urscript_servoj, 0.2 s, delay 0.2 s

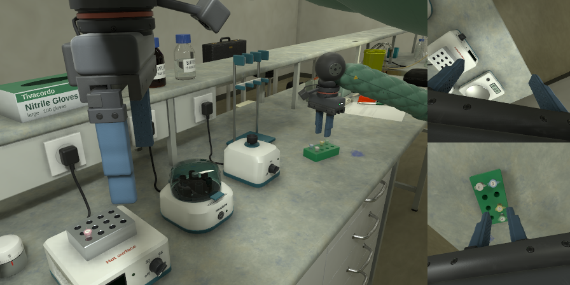R joints -59 60 80 120 -95 112 -27, 335 -772 79, 0 0 -100, 45 -89 0, 27. L joints 115 14 -94 78 -66 97 -115, 803 -98 328, 0 0 -100, 0 100 0, 110. Torso joints 586. Camera 737 199 465, -4 -92 -39, -100 5 -3
servoj([-1.0305, 1.0401, 1.3994, 2.0896, -1.6627, 1.9573, -0.4720]) # right
rq_move(192) # right
servoj([2.0154, 0.2492, -1.6395, 1.3658, -1.1597, 1.6943, -2.0124]) # left
rq_move(0) # left
set_torso([0.586])

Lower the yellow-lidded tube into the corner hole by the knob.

servoj([-0.9814, 1.0099, 1.3196, 2.0941, -1.7151, 1.9381, -0.4902]) # right
